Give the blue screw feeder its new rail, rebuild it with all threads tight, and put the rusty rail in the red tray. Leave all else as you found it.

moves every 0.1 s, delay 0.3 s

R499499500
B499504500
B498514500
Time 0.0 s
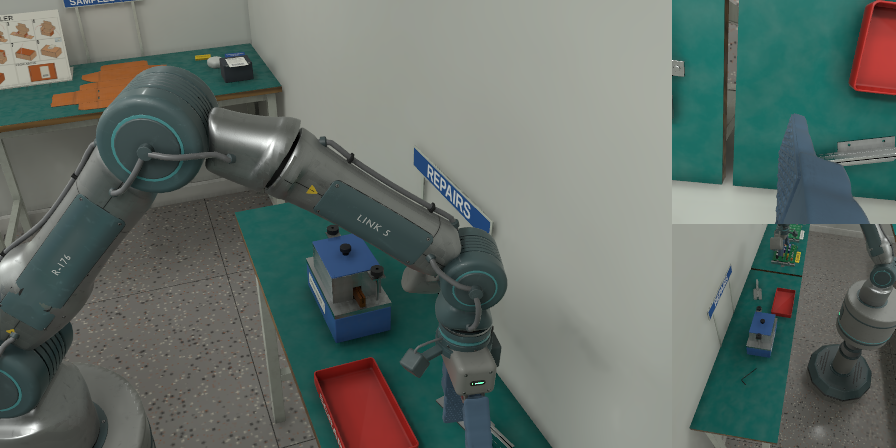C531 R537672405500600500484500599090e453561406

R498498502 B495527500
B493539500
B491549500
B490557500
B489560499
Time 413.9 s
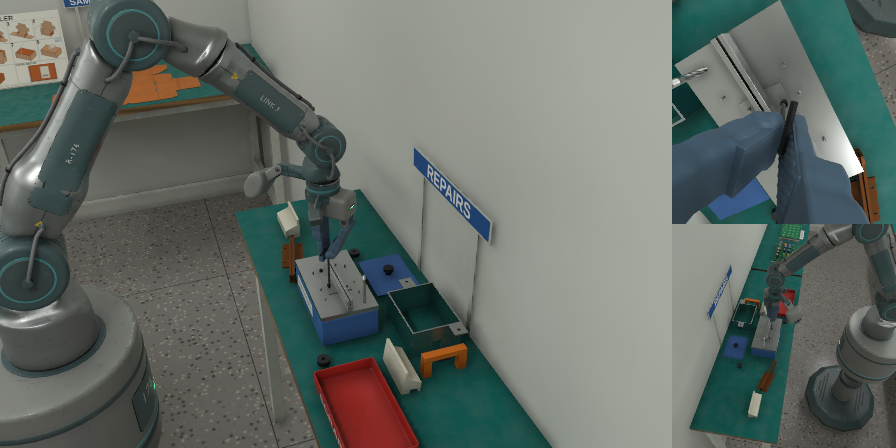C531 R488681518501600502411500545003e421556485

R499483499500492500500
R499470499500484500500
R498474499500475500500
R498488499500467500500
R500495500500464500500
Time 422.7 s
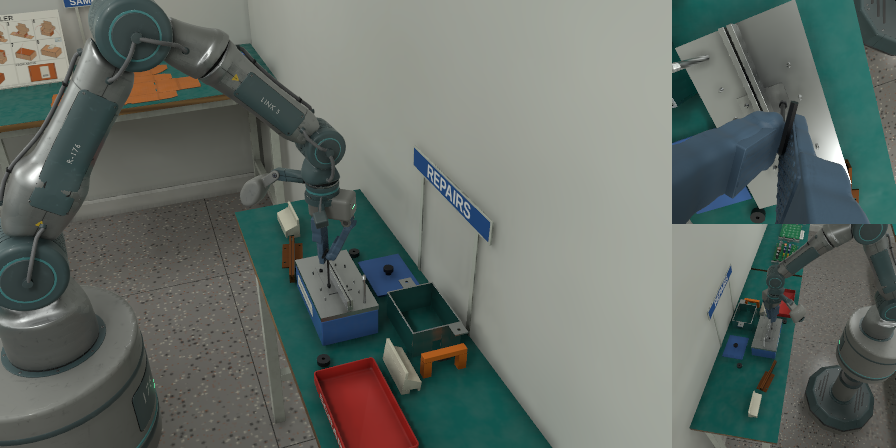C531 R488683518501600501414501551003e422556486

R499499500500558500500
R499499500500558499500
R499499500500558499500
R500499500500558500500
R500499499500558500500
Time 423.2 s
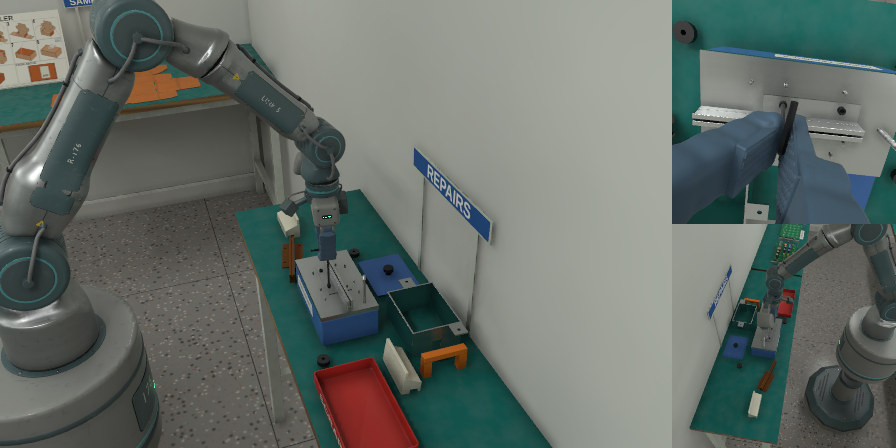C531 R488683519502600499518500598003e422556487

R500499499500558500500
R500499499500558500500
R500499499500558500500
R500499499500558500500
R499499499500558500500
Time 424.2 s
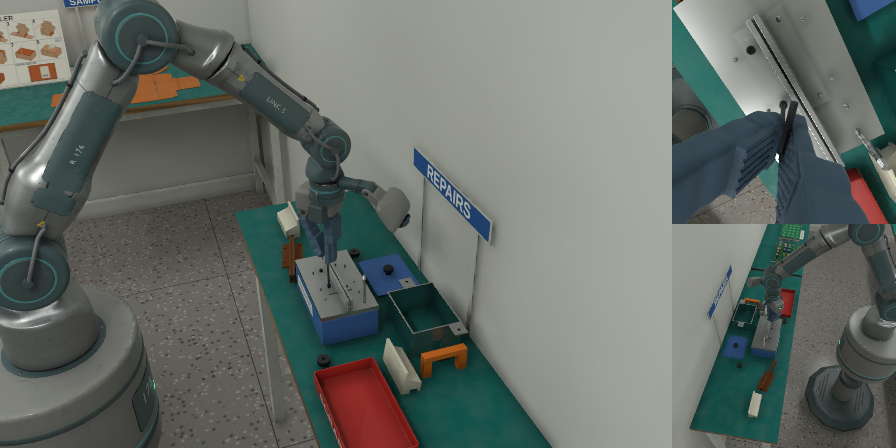C531 R489683519499600500577501436003e423557486

R499499499500500500500
hold
hold
R499499500501497499500
R500498500502495498500
R500498500502496498500
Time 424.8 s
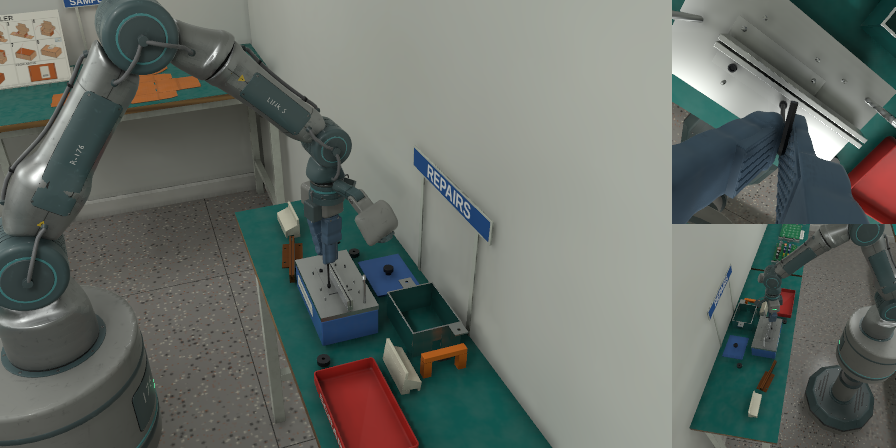C531 R489683518499600500563501422003e423558487

hold
R499497500
R499495500501499500500
R499495500501492500500
R499496499501482500500
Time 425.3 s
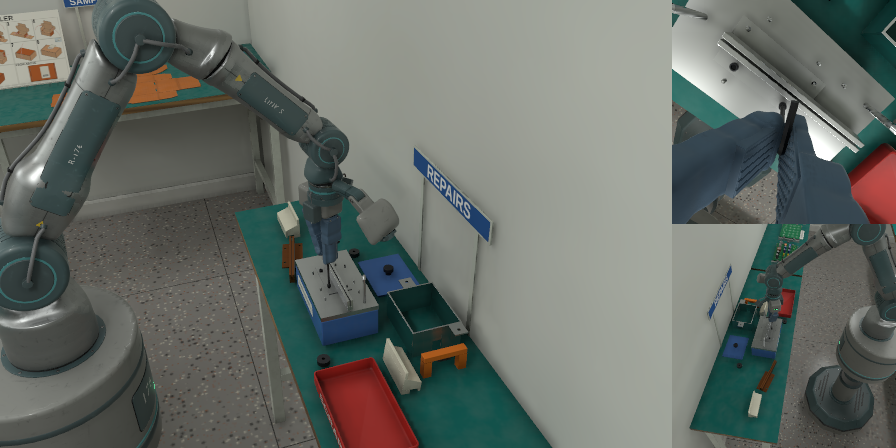C531 R489682519500600501567501425003e423557486

R499497499500465499500
R498497500500450499500
R498497500500443500500
R498497500500442500500
R498498499501442500500
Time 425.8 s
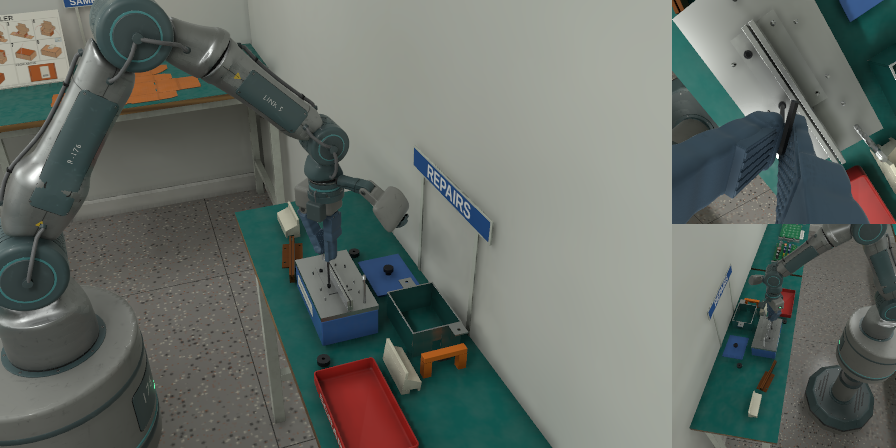C531 R489681519500600501594500467002e422556486

R498497499501442500500
R498497499501442500500
R498497499501441500500
R498498498500441500500
R498497498500442500500
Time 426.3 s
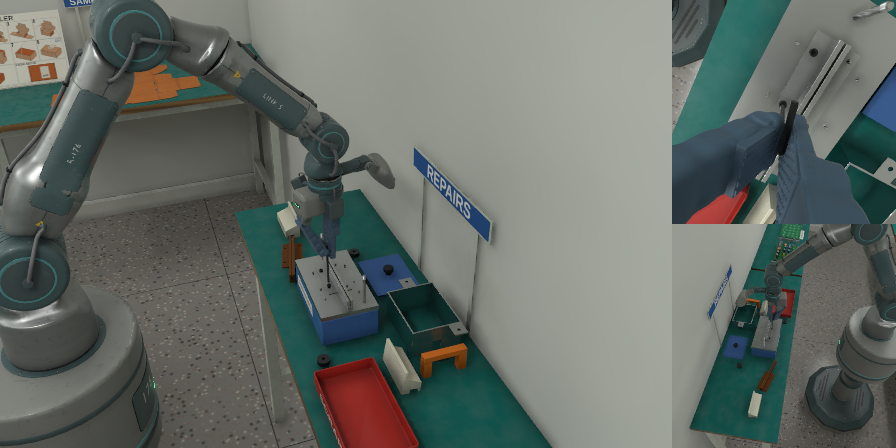C531 R488680519499600501571500570002e422556486

R498497498500442500500
R499497498500441500500
R499498498500441501500
R499498497500442501500
R500498497500442500500
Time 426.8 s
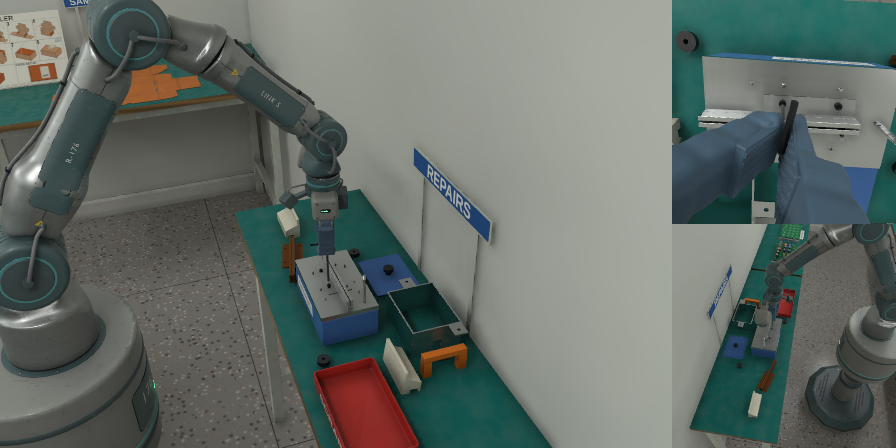C531 R488679519500600499468501595002e421556486

R500497498500441500500
R500497498500441500500
R500497498500442500500
R500498499500442500500
R501498499500441500500
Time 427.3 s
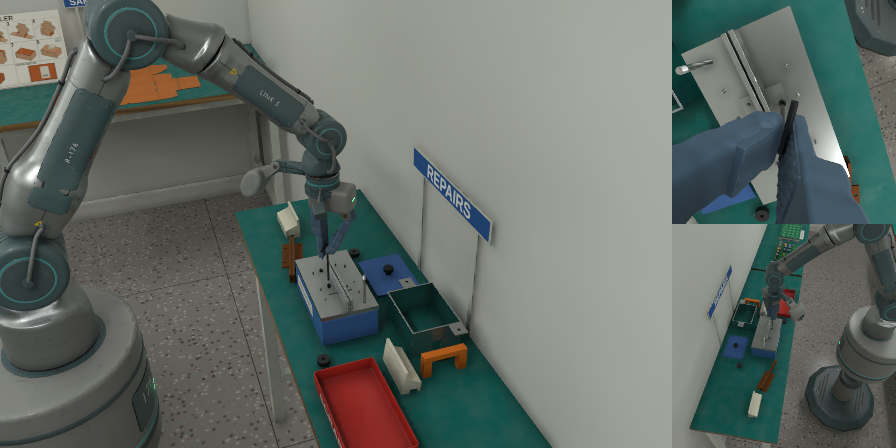C531 R488679518500600499401501512002e420555485

R501497499500441499500
R500497500500444499500
R497498500500455499500
R496499501500469500500
R497498500500484500500
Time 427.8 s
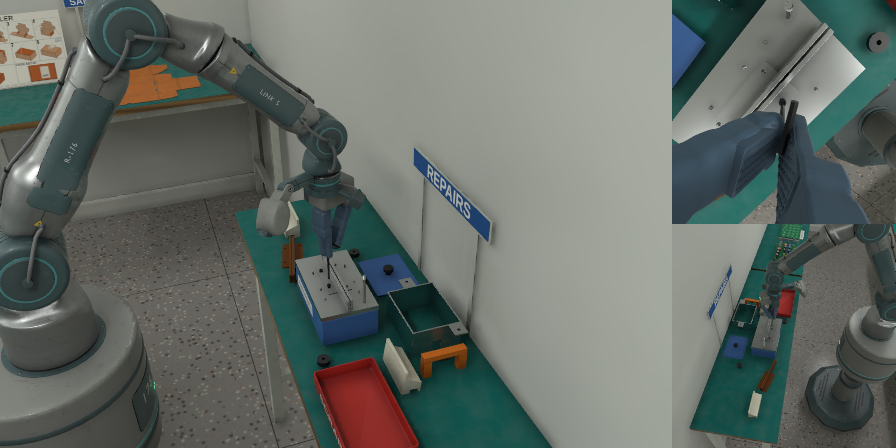C531 R489678518501600500444501417002e420555485

hold
hold
R499499499500500500500
hold
hold
R501503499501499500500
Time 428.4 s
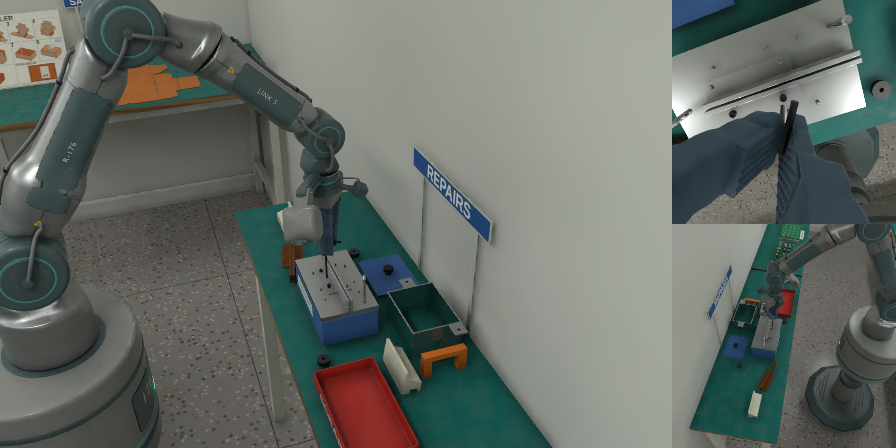C531 R488678518501600500471501404002e420555485

R503507499
R502507499
R500505499
hold
hold
hold
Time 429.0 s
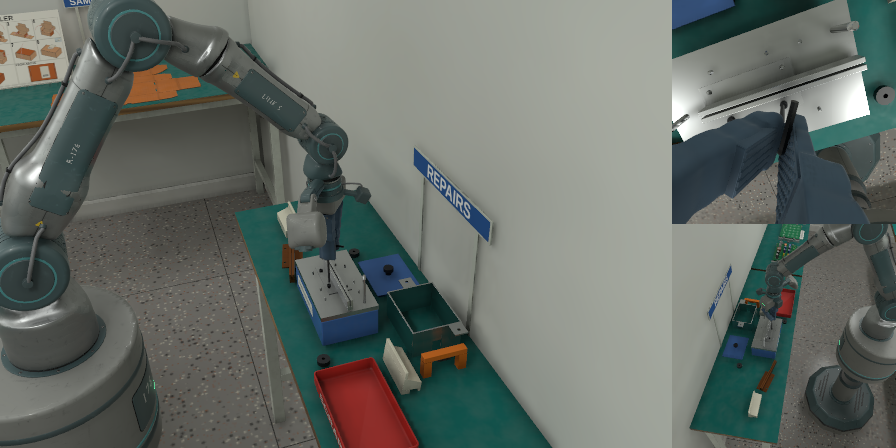C531 R489681518501600501472501404002e422556486

R499500499
hold
R500500499499501500500
R500500499
R499501500500500500500
hold
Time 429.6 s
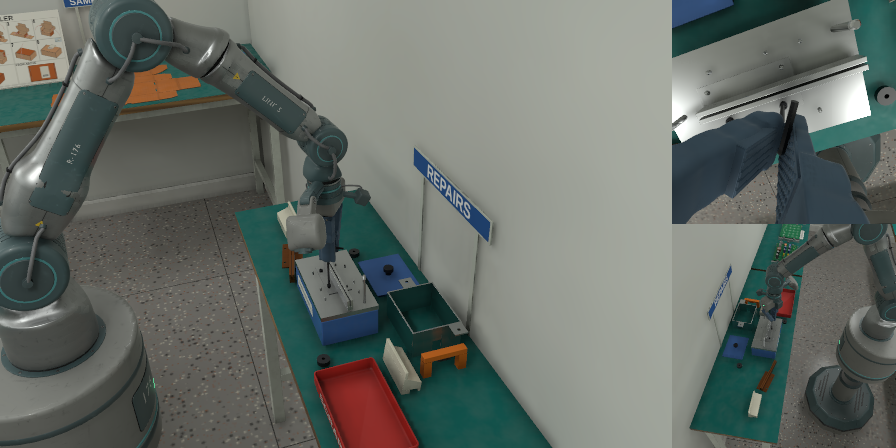C531 R489682518501600501471501404002e422556486

R499501499
hold
hold
R499499499
R498498499
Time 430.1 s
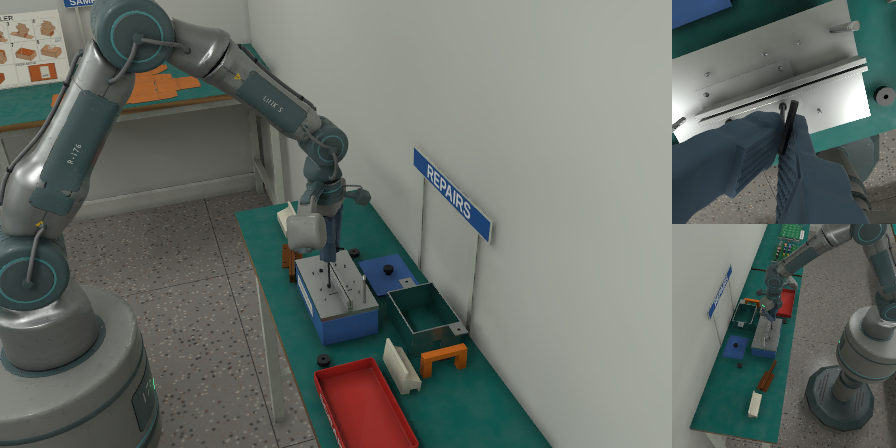C531 R489682518501600500471500404003e422557486

R498497499
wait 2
R499500499
hold
R499500499
R500500499
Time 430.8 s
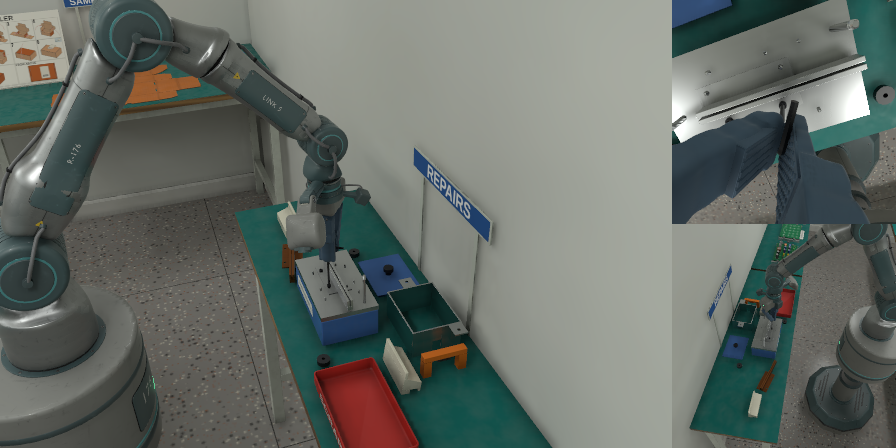C531 R489682518501600500471500404002e422556486

R500501499
hold
hold
hold
R499499499500525500500
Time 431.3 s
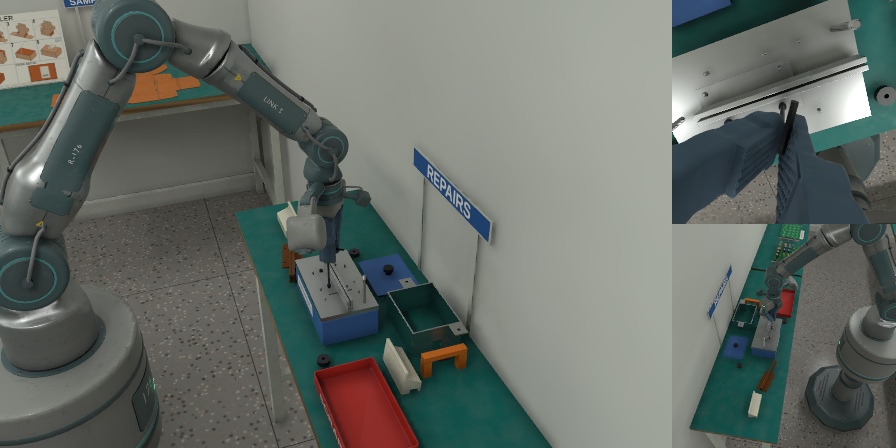C531 R489683518500600500471500404003e423557486

R498499499500549500500
R498499499500557499500
R498499499500558500500
R498499499501558500500
R498499500501558500500
R498499500501558500500
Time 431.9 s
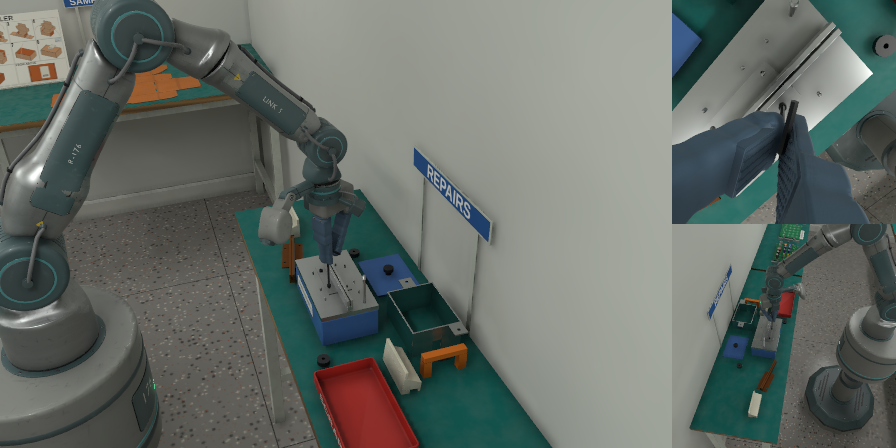C531 R488683518501600499411501455002e422557486

R498499500500558500500
R499499500501558500500
R499499500501558499500
R499499500501558499500
R499499501500558499500
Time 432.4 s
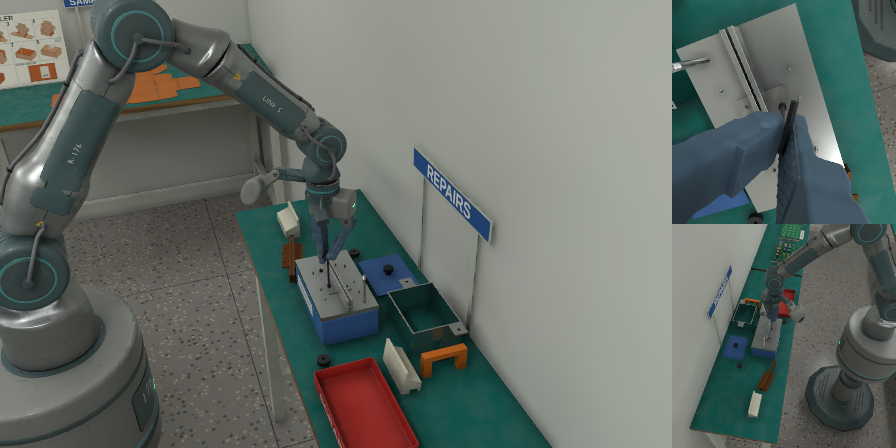C531 R488683518500600498414501550003e422557487

R500499501500558499500
R500499500501558499500
R500499500501558499500
R500499500500558499500
R500499500500558499500
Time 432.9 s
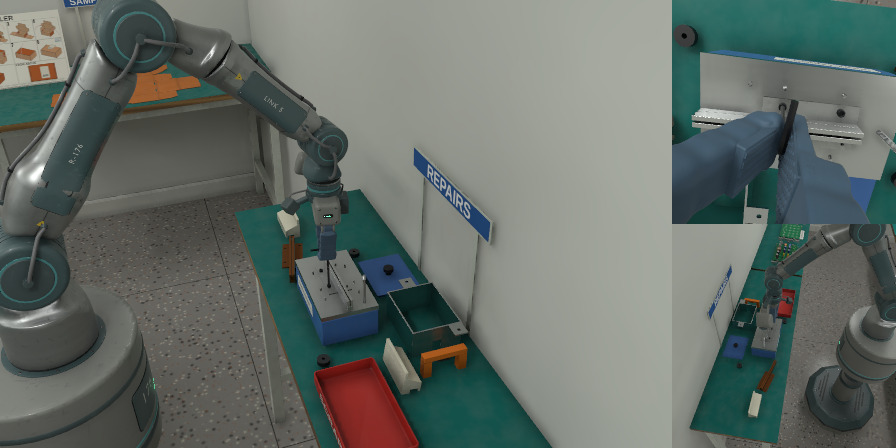C531 R488683519499600499506501600002e423557487

R500499499500558499500
R500499499500558499500
R500499499500558500500
R500499499500558500500
R500499499500558500500
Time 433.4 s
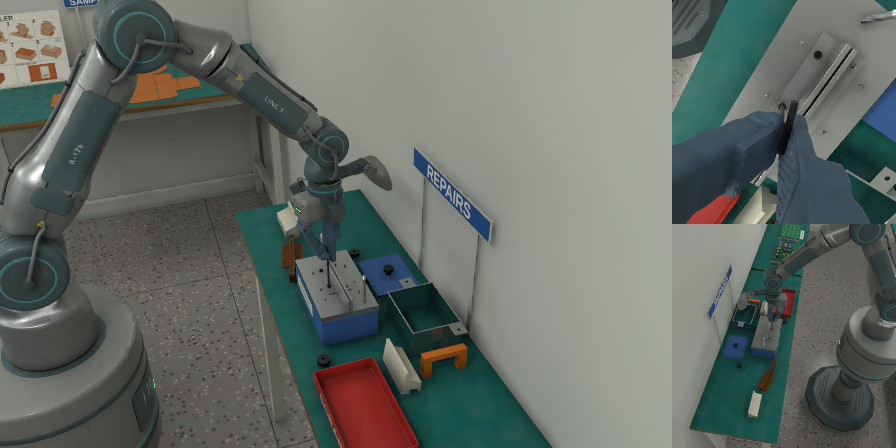C531 R488683519500600500592500539002e423557487

R500499499500558500500
R500499498500554500500
R500499499500533500500
R499499499500511500500
hold
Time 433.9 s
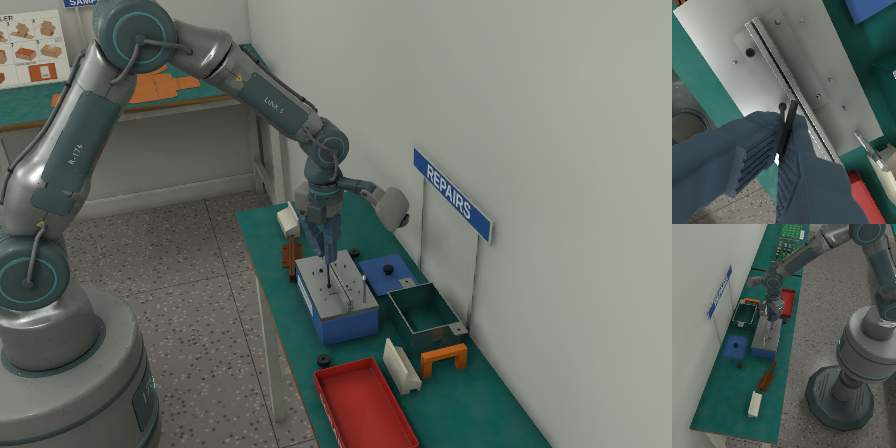C531 R489683519500600501576500435003e423557486

hold
R499496499500497500500
R499494500500494500500
R499495500500489500500
R499496499500481500500
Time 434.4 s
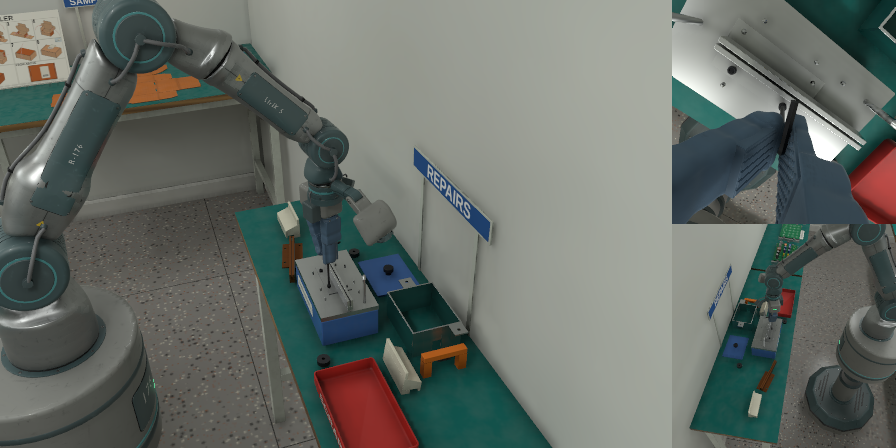C531 R489683519500600501563500422002e423557486

R499497499500464500500
R499498500500449500500
R498499500501443500500
R498499500501442500500
R498498499501442500500
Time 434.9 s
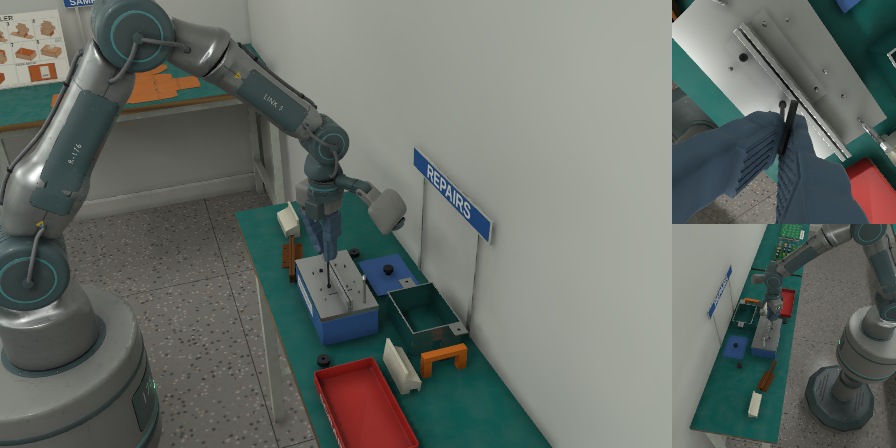C531 R489681519500600500590500457002e422557486

R498498499500442500500
R498499499500442500500
R498499499501442501500
R498499499501442501500
R499499498501441500500
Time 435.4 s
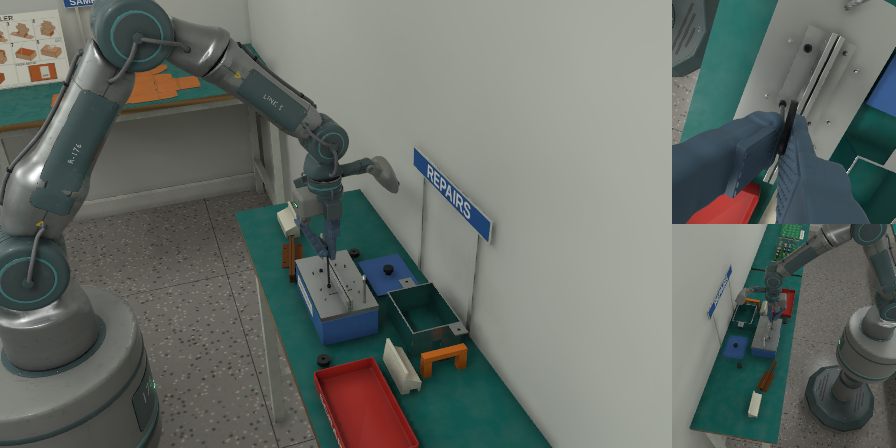C531 R488681519500600500579500562002e422556486

R499498498500441500500
R498498498500442500500
R499499498500442500500
R499499497500441501500
R500499498500441501500
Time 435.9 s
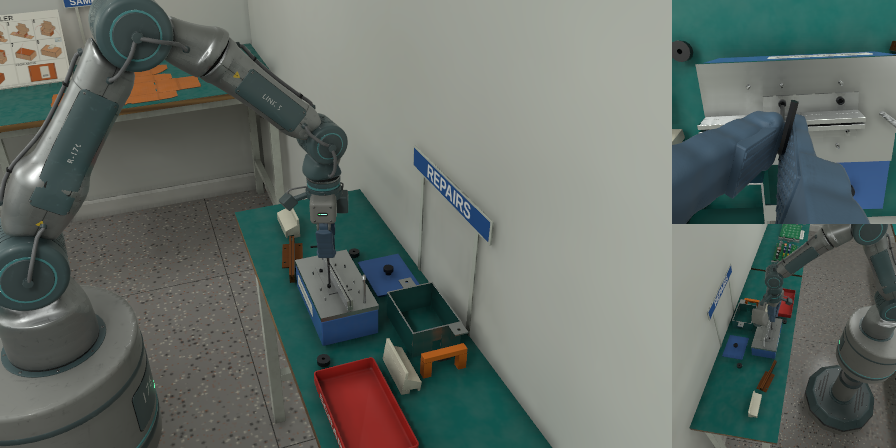C531 R488681519500600500479500598002e421556486

R500499498500442500500
R500499498500442500500
R500498498500441500500
R500498499500441500500
R500499499500441499500
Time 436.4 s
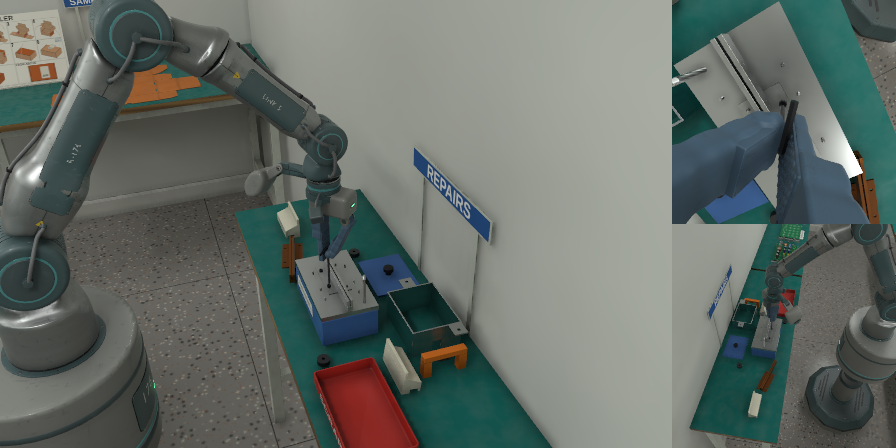C531 R488681518500600500403500524002e422556486

R500499499500441499500
R500498499500444500500
R500499500500456500500
R500500500500469499500
R500499499500484499500
